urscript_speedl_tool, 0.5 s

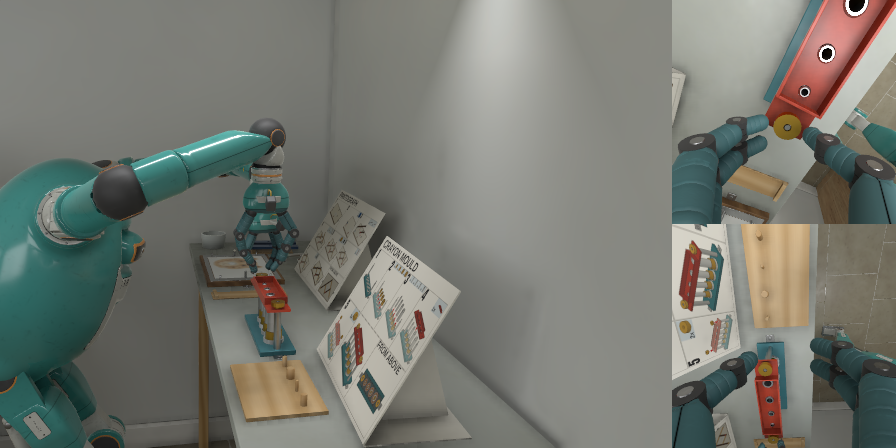R -128 322 1297, 1 100 1, -96 1 -27, 50, tips 0 -34 145, 12 33 146, -12 33 147. L -165 431 1622, 0 100 0, -77 0 -64, 33, tips 0 27 145, 12 -22 146, -12 -24 146. Camera 1392, 1 19 98, 100 -4 0

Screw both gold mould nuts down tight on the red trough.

speedl(in_tool([0.002, 0.003, -0.002, 0.00, 0.00, 0.00]), a=5) # right
rq_move(153) # right
set_thumb([0.000, 0.000, 0.000]) # right
set_index([0.000, 0.000, 0.000]) # right
set_middle([0.000, 0.000, 0.000]) # right
speedl(in_tool([-0.076, 0.035, -0.108, 0.00, 0.00, 0.00]), a=5) # left
rq_move(154) # left
set_thumb([0.000, 0.012, 0.001]) # left
set_index([0.000, -0.015, 0.000]) # left
set_middle([0.000, -0.013, 0.000]) # left
